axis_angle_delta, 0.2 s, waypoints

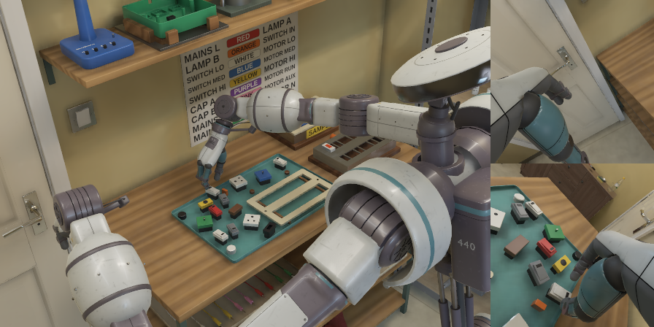R 861 1 77, 12 3 -99, -23 97 0, 20, tips 21 30 153, 22 86 155, 9 54 93. L 589 575 289, 0 0 -100, -100 0 0, 119, tips 21 14 152, 30 -130 154, 6 -130 154. Base. Camera -495 923 1249, 65 -51 -56, -65 -76 -5

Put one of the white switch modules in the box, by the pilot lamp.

right position: 0.0 -0.1 -1.0; gripper: 2.1; thumb: 0.0 0.0 0.0; index: 0.0 0.0 0.0; middle: 0.0 0.0 0.0
left position: 0.0 0.0 0.0
base: 0.0 0.0 0.0
